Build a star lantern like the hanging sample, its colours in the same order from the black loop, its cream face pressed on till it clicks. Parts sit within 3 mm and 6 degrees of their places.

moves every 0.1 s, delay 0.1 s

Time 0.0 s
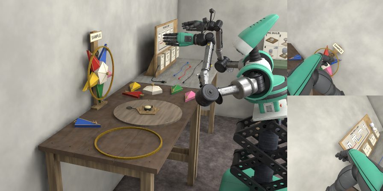C519 R573564803403521492490490599096t515488623i521606624m504606625r487607622l472604602e646632812 L544566708452513587588510547096t515512623i521394624m504394625r487393622l472396602e579626622

hold
Lm500502500
Li498500500m500519499r500511501l500502501
Li496500500m500544485r500542494l502524507
Li495500500m502554462r502563467l506554496
Lm502539457r503549448l507560468
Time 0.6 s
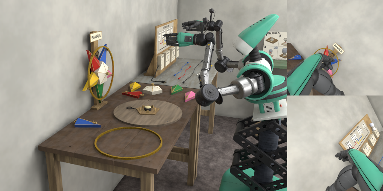C519 R573564803403521492490490599096t515488623i521606624m504606625r487607622l472604602e646632812 L544566708452513587588510547085t515512623i518395624m504430616r487425619l473413608e579626622

Li498500500m502516471r502521458l505536455
Ll501510466
Lm500501494
Lm500500495r500500498l500498495
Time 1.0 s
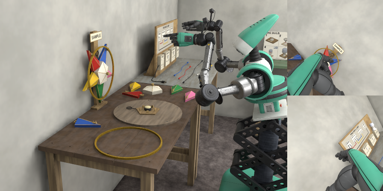C519 R573564803403521492490490599096t515488623i521606624m504606625r487607622l472604602e646632812 L544566708452513587588510547072t515512623i515395624m506457579r490461570l478462564e579626622

Rm500498500 Lr500500498l500499497
Ri498500500m500481499r500489501l500498501 Lr500500498l501500498
Ri496500500m500456485r500458494l502476507 Lr500500498
Ri495500500m502446462r502437467l506446496
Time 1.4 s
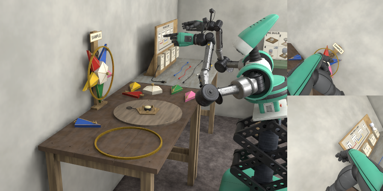C519 R573564803403521492490490599096t515488623i520606624m504592625r487598623l472602604e646632812 L544566708452513587588510547072t515512623i515394624m506456574r490461568l479461560e579626622

Rm502461457r503451448l507440468
Ri498500500m502484471l504464455 Lr500499499
Rl501490466
Rm500499494l500500487
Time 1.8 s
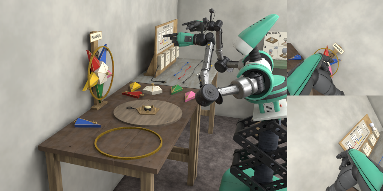C519 R573564803403521492490490599071t515488623i516605624m506544580r490539572l478538569e646632812 L544566708452513587588510547072t515512623i515394624m506456574r490460567l479461560e579626622

Rm500500495r500501495l501500495
R501497500l501501497 L501497500
R502491499e494498491 L502491499e499501511
R503484499500500501500e492494485 L503484499500500501500e501500516
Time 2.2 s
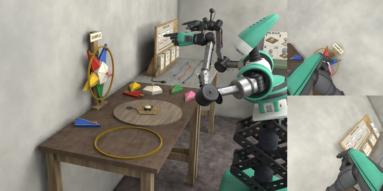C519 R573563803403522492490490599072t515488623i515606624m506544574r490540567l479539560e646632812 L544565708452513587588510547072t515512623i515394624m506456574r490460566l479461560e579626623

R503478499e495488484 L503478499e504494515
R503475499e495483484 L503475499e505489516
R502472499e495479483 L502473499e505486516
R500475500e497480485 L500476500e506486513
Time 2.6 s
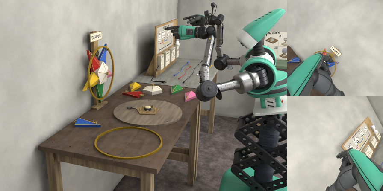C519 R575551802402520492490489599072t515488623i515606624m506544574r490540566l479539560e642624804 L546553707452513587588511547072t515512623i515394624m506456574r490460566l479461560e580621631

R499479500e500482488 L499479500e507486510
R499480500e502483489 L499480500e507486508
R500480500e502483489 L500480500e508485507
R500479500e502482489 L500480501e508485507
